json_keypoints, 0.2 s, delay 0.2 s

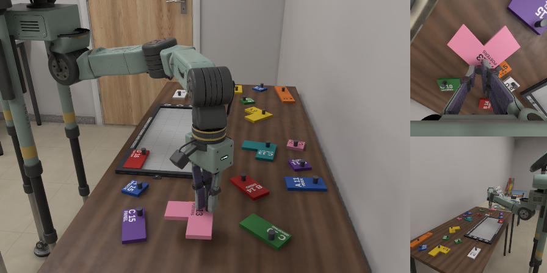R 710 -466 79, 1 0 -100, -74 67 -1, 12. Base. Camera 764 -1048 517, -9 89 -44, 99 11 1
{"arm": {"points": [709.5, -465.5, 199.3, 722.2, -476.8, 79.5, 698.7, -455.4, 79.2]}, "base": [0.0, 0.0, 0.000]}

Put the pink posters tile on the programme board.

{"arm": {"points": [692.1, -354.2, 204.8, 698.9, -360.9, 84.8, 684.3, -347.4, 84.8]}, "base": [-0.1, 0.0, 0.000]}
